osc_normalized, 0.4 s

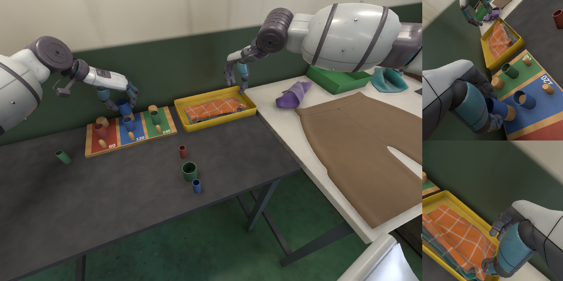R 718 -461 128, 0 0 -100, 100 0 0, 52, tips 21 22 153, 30 94 154, 6 94 154. L 875 -51 96, 24 -3 -97, 7 100 -1, 36, tips 21 -28 153, 30 -83 154, 5 -86 154. Head -32 49. Camera 219 -41 530, 56 -35 -75, -52 -85 0

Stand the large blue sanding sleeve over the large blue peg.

[0.000, 0.000, 0.000, 0.000, 0.000, 0.000, 0.12, 0.000, 0.000, 0.000, 0.000, 0.000, 0.000, 0.000, 0.000, 0.000, 0.000, 0.003, -0.041, 0.000, 0.000, 0.000, 0.64, 0.000, 0.000, 0.000, 0.000, 0.000, 0.000, 0.000, 0.000, 0.000, 0.000, 0.000]
